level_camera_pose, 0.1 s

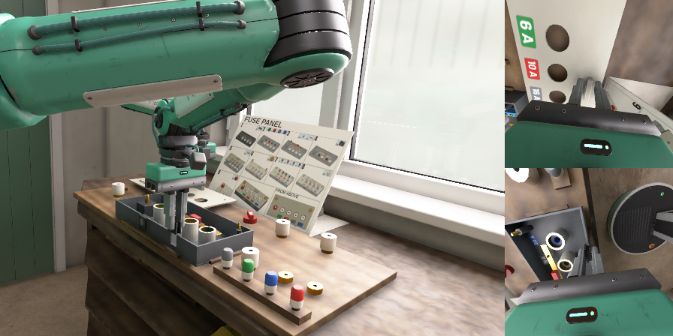R -135 280 733, 0 100 0, -72 0 -69, 12. L -153 308 1167, 0 100 0, 72 1 70, 23. Base. Camera 1145, 2 21 98, 100 -8 0
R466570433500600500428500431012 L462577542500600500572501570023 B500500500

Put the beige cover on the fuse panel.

R466571433500600500428500431000 L462579542500600500572500570023
